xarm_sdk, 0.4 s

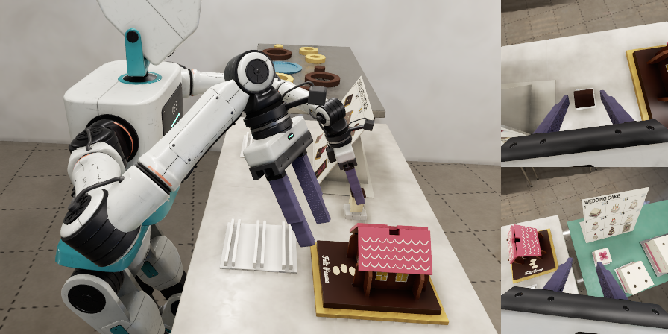R 468 -424 320, 43 -19 -88, -40 -92 0, 60. L 639 104 77, 39 1 -92, 2 -100 0, 77. Base. Camera 404 -1013 736, -6 88 -47, 100 8 2
right.set_servo_cartesian([468.4, -423.8, 319.9, -180.0, -28.2, -23.7])
right.set_gripper_position(396)
left.set_servo_cartesian([638.7, 104.4, 77.1, 179.7, -23.1, 1.5])
left.set_gripper_position(510)
base.move(0.0, 0.0, 0.0)

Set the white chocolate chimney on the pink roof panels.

right.set_servo_cartesian([468.5, -423.8, 319.8, -180.0, -28.2, -23.7])
left.set_servo_cartesian([641.7, 105.3, 70.0, 179.8, -23.3, 1.5])
left.set_gripper_position(410)
